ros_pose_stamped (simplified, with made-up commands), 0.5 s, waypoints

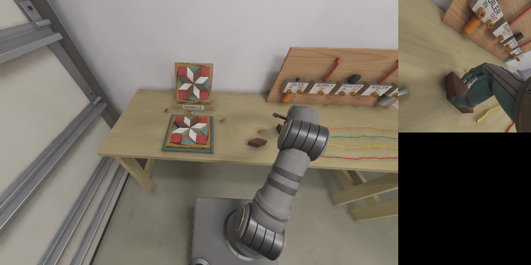R 554 -301 889, 0 0 -100, 73 -69 1, 37, tips 12 13 104, 18 62 105, 4 62 106. Base. Camera 17 162 1459, 65 3 -76, 5 -100 0
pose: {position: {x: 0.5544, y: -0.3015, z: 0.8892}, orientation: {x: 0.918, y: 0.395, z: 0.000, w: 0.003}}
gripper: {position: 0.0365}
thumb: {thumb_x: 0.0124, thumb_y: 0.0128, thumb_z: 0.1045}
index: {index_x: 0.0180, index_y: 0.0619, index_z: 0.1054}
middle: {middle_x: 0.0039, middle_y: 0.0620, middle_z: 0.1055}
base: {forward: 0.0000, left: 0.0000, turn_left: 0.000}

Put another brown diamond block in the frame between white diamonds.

pose: {position: {x: 0.5523, y: -0.2813, z: 0.9464}, orientation: {x: 0.905, y: 0.425, z: 0.000, w: 0.002}}
gripper: {position: 0.0208}
thumb: {thumb_x: 0.0133, thumb_y: 0.0280, thumb_z: 0.1018}
index: {index_x: 0.0176, index_y: 0.0530, index_z: 0.1042}
middle: {middle_x: 0.0038, middle_y: 0.0560, middle_z: 0.1043}
